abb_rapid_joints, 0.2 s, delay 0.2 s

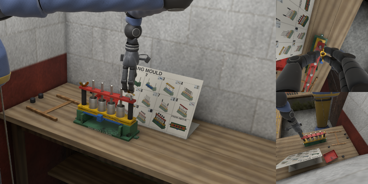R joints 101 57 -115 117 -75 -1 -54, 643 -371 255, -2 -1 -100, -93 -37 3, 8, tips 0 -16 176, 15 14 178, -15 15 178. Torso joints 886. Base. Camera -564 -1238 860, 76 52 -39, 58 -81 6
MoveAbsJ [101.3,57.1,-115.2,116.5,-74.7,-1.0,-54.1], vmax, fine, tool0;
g_MoveTo 8.2;
Set_thumb [0.0,-16.5,175.8];
Set_index [15.2,14.0,177.6];
Set_middle [-15.2,14.6,177.7];
Set_torso [885.5];
Set_base [0.0,0.0,0.0];

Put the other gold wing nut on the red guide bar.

MoveAbsJ [100.7,56.8,-115.1,115.7,-74.3,-1.4,-54.3], vmax, fine, tool0;
g_MoveTo 0.0;
Set_thumb [0.0,-11.5,174.8];
Set_index [15.2,10.0,176.6];
Set_middle [-15.2,10.6,176.7];
